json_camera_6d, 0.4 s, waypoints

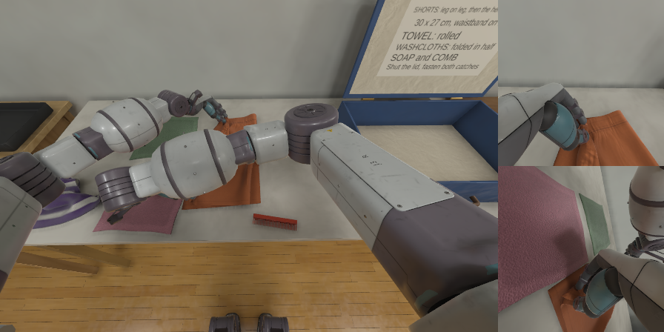R -208 87 642, 58 43 69, -37 -62 69, 18, tips 21 38 154, 30 76 155, 6 76 155. L -124 -229 867, 64 44 62, 6 78 -62, 13, tips 22 -41 154, 30 -74 155, 6 -74 154. Base. Head 0 54. Camera 622, 0 -58 -81
{"right": {"position": [-0.208, 0.087, 0.642], "rotation": [-0.729, 0.654, 0.204, -0.366, -0.624, 0.691], "gripper": 0.018, "thumb": [0.021, 0.038, 0.154], "index": [0.030, 0.076, 0.155], "middle": [0.006, 0.076, 0.155]}, "left": {"position": [-0.124, -0.229, 0.867], "rotation": [0.762, -0.437, -0.478, 0.061, 0.783, -0.619], "gripper": 0.013, "thumb": [0.022, -0.041, 0.154], "index": [0.030, -0.074, 0.155], "middle": [0.006, -0.074, 0.154]}, "base": [0.000, 0.000, 0.000], "head": [0.001, 0.950]}

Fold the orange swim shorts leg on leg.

{"right": {"position": [-0.209, 0.087, 0.642], "rotation": [-0.728, 0.654, 0.204, -0.367, -0.625, 0.689], "gripper": 0.024, "thumb": [0.021, 0.035, 0.153], "index": [0.030, 0.080, 0.155], "middle": [0.006, 0.080, 0.154]}, "left": {"position": [-0.127, -0.229, 0.867], "rotation": [0.762, -0.437, -0.478, 0.061, 0.783, -0.619], "gripper": 0.020, "thumb": [0.021, -0.038, 0.153], "index": [0.030, -0.078, 0.154], "middle": [0.006, -0.079, 0.154]}, "base": [0.000, 0.000, 0.000], "head": [0.001, 0.952]}
